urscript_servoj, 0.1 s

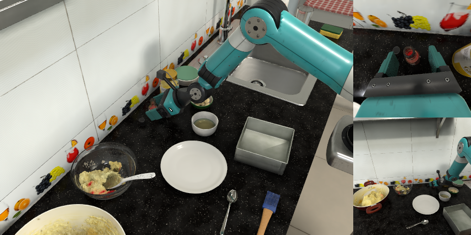R joints 5 64 94 -20 -29 157, 859 -72 45, 79 23 -57, 28 -96 0, 70. Torso joints 809. Camera 376 585 764, 37 -62 -69, -86 -52 0
servoj([0.0871, 1.1123, 1.6395, -0.3496, -0.5133, 2.7438])
rq_move(65)
set_torso([0.809])

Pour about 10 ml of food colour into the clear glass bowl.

servoj([0.0792, 1.1414, 1.5993, -0.3389, -0.5068, 2.7561])
